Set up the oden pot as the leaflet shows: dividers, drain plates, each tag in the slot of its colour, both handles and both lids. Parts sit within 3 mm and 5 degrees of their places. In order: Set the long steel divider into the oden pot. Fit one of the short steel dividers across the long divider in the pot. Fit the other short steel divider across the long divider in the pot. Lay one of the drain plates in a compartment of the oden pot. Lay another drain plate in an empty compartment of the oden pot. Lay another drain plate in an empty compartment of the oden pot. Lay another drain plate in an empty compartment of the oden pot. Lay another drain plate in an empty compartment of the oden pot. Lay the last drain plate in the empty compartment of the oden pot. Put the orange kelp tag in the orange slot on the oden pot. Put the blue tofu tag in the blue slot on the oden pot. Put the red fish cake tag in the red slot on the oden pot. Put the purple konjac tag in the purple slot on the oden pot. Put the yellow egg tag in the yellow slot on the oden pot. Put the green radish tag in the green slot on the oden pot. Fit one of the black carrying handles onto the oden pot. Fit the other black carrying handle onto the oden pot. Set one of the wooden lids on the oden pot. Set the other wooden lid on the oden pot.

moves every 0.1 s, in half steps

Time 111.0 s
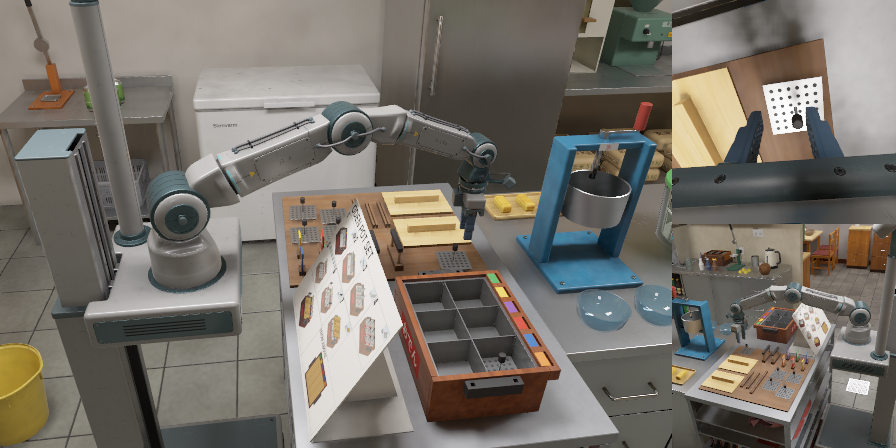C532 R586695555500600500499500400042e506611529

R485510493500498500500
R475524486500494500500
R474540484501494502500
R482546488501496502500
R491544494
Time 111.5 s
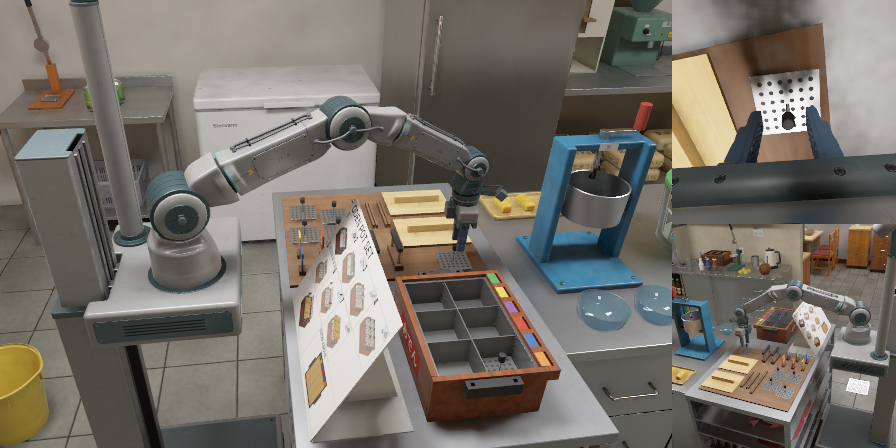C532 R581704553499600501502501400042e505608528

R497530500500498500500
R500514500
hold
hold
hold
R500482500
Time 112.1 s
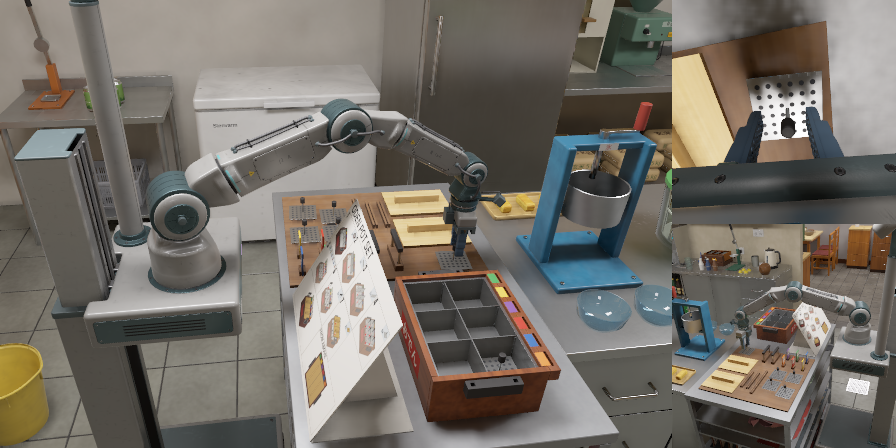C532 R581706553499600501503501400042e506610529

R500464500
R500448500
R499448498
R499464498
R500482500
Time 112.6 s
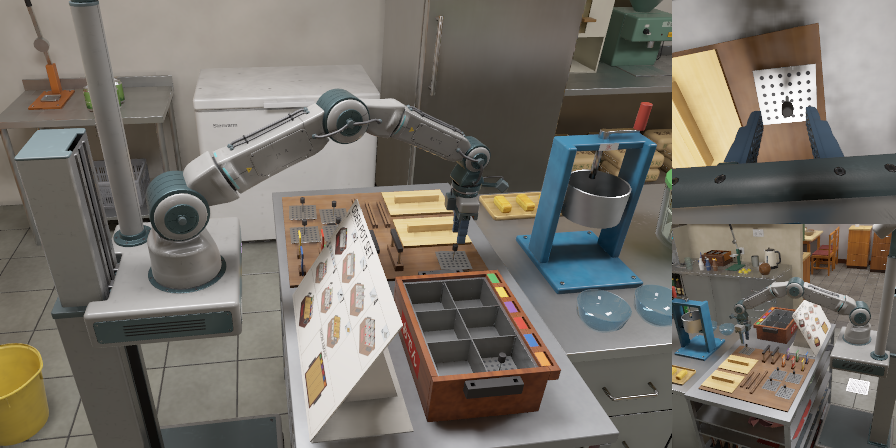C532 R581696553499600501503501400042e503604528

hold
hold
hold
hold
R495516496500498500500
R490530492500496500500
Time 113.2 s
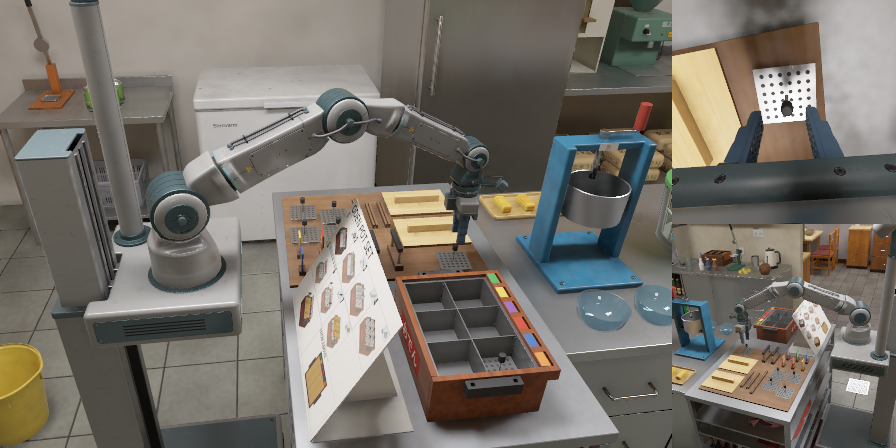C532 R581697552499600501504501400042e503604528

R491542494
R496544498500498500500
R497540500
R499526498
R500512500
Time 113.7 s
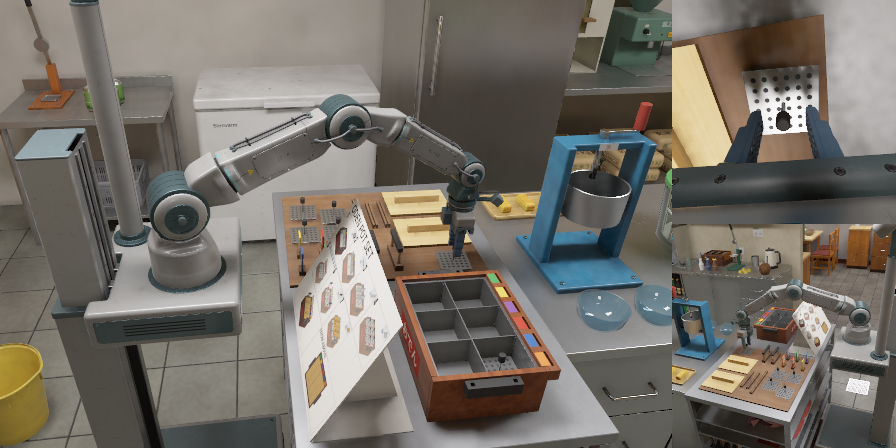C532 R580706552499600500505501400042e505607528

hold
hold
hold
hold
R500500500500498500460
R500500500500498500460
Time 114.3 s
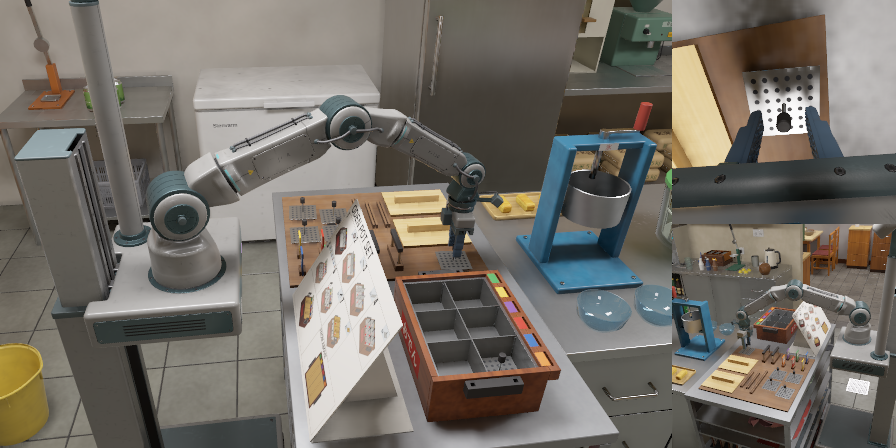C532 R580707552499600501505501400027e505607528

R499500498500500500473
hold
R499488498
R500470500
R499446496
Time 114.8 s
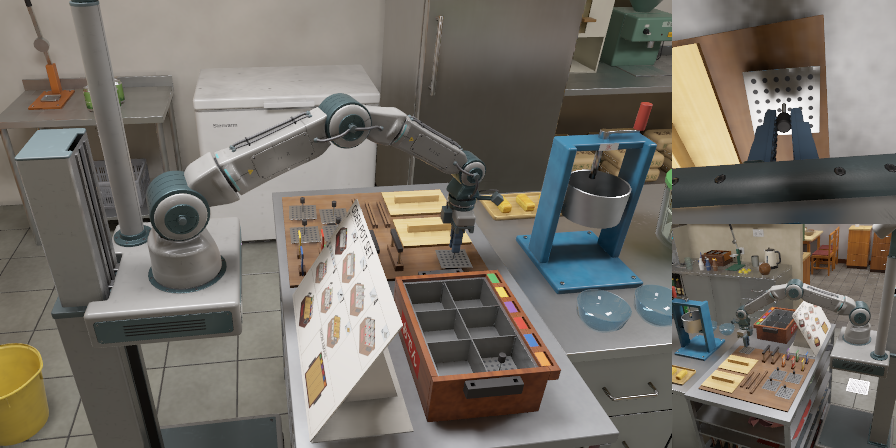C532 R580704552499600500505501400013e504606528

R499426488
R496416476
R493420466500498500500
R491432453
R489442439
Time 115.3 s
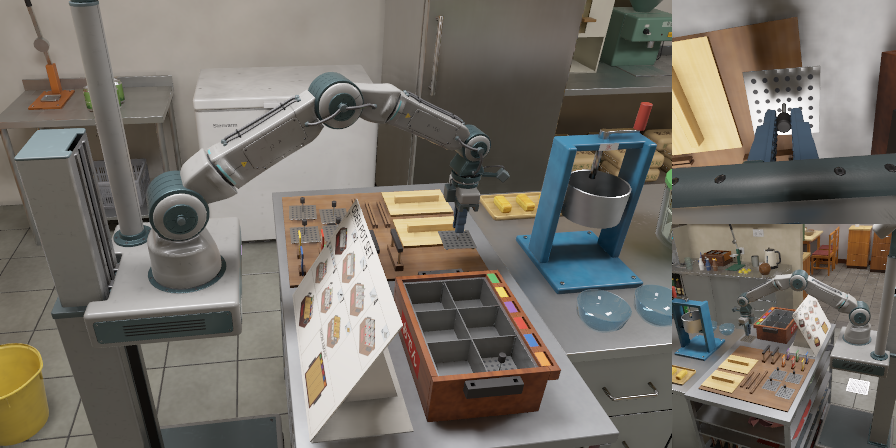C532 R578685545500600501506501400013e500593523

R486452424
R483460414498498501500
R481472403
R481484396500498500500
R480492392500498500500
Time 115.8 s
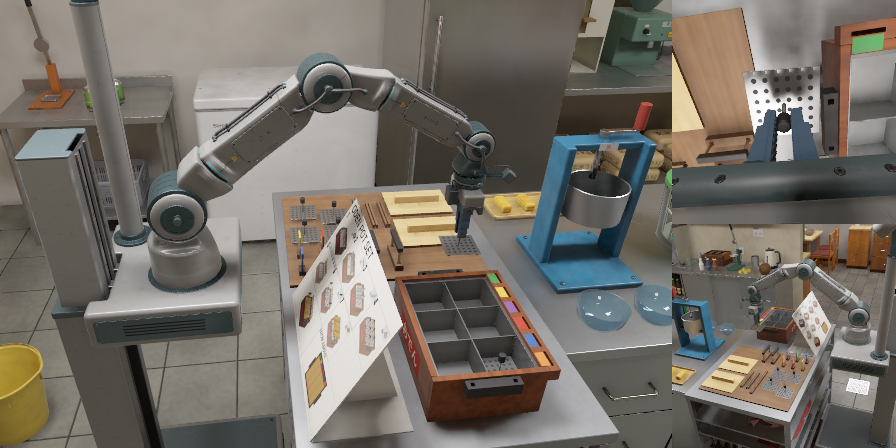C532 R574676522499600500508500400013e494581511

R480496392
R479498393498498501500
R480500392
R480500392500498500500
R480500392500498500500
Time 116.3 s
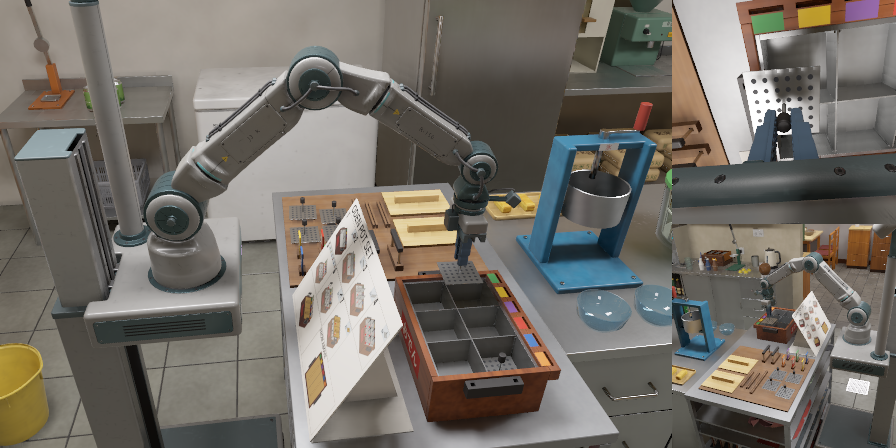C532 R568676494499600500509500400013e491575498

R480498392499498498500
R479500393
R479500393498498501500
R480500392
R481500393500498500500
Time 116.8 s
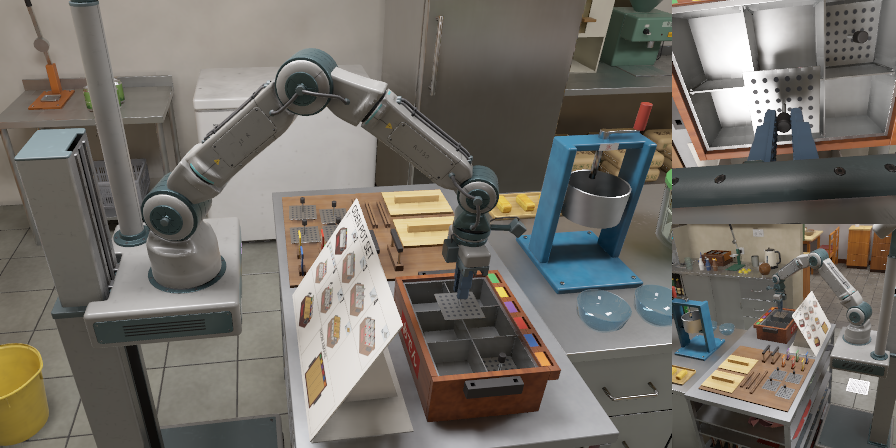C532 R563676469499600500511500401013e488573485

R481504396
R482506408
R486508424
R489510446
R494514467
